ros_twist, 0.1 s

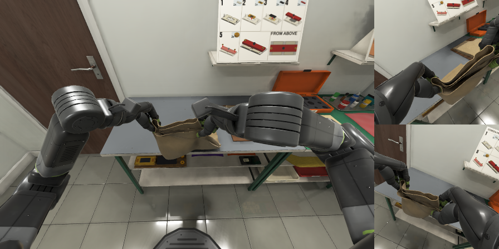R 375 -38 285, 11 35 -93, 99 5 14, 1, tips 16 39 124, 22 55 126, 3 55 125, -13 49 122, -28 51 109. L 418 103 256, 5 -36 -93, -97 20 -13, 2, tips 13 -37 126, 20 -54 126, 4 -55 128, -13 -47 122, -28 -49 110. Base. Head 0 41. Camera 106 0 583, 71 0 -70, 0 -100 0

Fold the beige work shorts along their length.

right_twist: {linear: {x: 0.002, y: 0.014, z: 0.005}, angular: {x: 0.00, y: 0.04, z: -0.03}}
right_gripper: {position: 0.000}
right_thumb: {thumb_x: 0.000, thumb_y: 0.000, thumb_z: 0.000}
right_index: {index_x: 0.000, index_y: 0.000, index_z: 0.000}
right_middle: {middle_x: 0.000, middle_y: 0.000, middle_z: 0.000}
right_ring: {ring_x: 0.000, ring_y: 0.000, ring_z: 0.000}
right_little: {little_x: 0.000, little_y: 0.000, little_z: 0.000}
left_twist: {linear: {x: 0.023, y: 0.009, z: 0.005}, angular: {x: 0.00, y: 0.02, z: -0.07}}
left_gripper: {position: 0.000}
left_thumb: {thumb_x: 0.000, thumb_y: 0.000, thumb_z: 0.000}
left_index: {index_x: 0.000, index_y: 0.000, index_z: 0.000}
left_middle: {middle_x: 0.000, middle_y: 0.000, middle_z: 0.000}
left_ring: {ring_x: 0.000, ring_y: 0.000, ring_z: 0.000}
left_little: {little_x: 0.000, little_y: 0.000, little_z: 0.000}
cmd_vel: {linear: {x: 0.000, y: 0.000}, angular: {z: 0.00}}
head: {pan: 0.00, tilt: 0.00}
